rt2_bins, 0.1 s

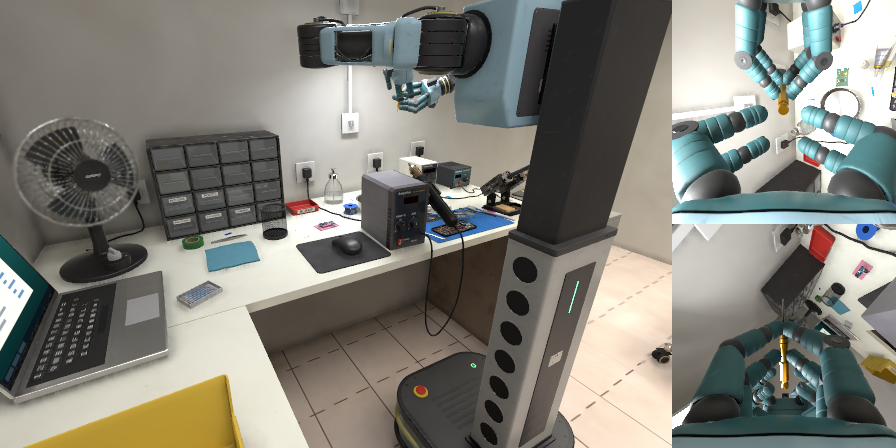R 533 -38 1139, 37 86 -35, -74 5 -67, 0, tips 19 -6 129, 19 5 129, -19 10 130, -19 -10 131. L 507 6 1169, 62 -33 -71, -74 4 -67, 28, tips 19 22 109, 19 -22 109, -19 -22 109, -19 22 109. Base. Camera -493 739 1214, 83 -41 -39, -45 -89 -2

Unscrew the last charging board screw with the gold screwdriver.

0 128 128 128 128 128 128 255 128 128 128 128 128 128 128 128 128 128 128 128 130 126 125 128 128 128 191 128 128 128 128 128 128 128 128 128 128 128 128 128 128 128
